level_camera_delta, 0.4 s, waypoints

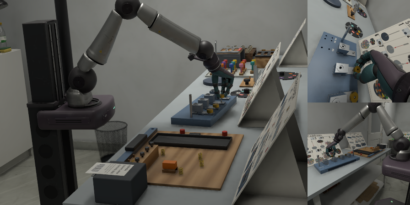R 260 494 1966, 0 100 0, 75 1 66, 17, tips 15 29 124, 24 60 125, 6 61 125, -10 42 56, -22 42 51. Base. Camera 568, -2 25 97, 100 6 0

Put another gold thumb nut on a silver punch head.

R500504501500500500485t502522493i498490497m500489495r500500501l501499501 B500500500
